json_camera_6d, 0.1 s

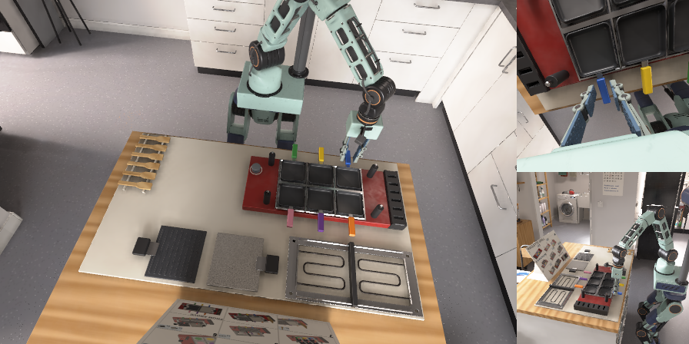R 320 -57 1047, -4 58 81, -99 -12 4, 34. Base. Camera 892, 4 -57 -82
{"arm": {"position": [0.320, -0.057, 1.047], "rotation": [-0.120, 0.806, -0.580, -0.992, -0.119, 0.039], "gripper": 0.034}, "base": [0.000, 0.000, 0.000]}

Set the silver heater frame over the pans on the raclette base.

{"arm": {"position": [0.318, -0.049, 1.016], "rotation": [-0.118, 0.787, -0.605, -0.992, -0.121, 0.036], "gripper": 0.034}, "base": [0.000, 0.000, 0.000]}
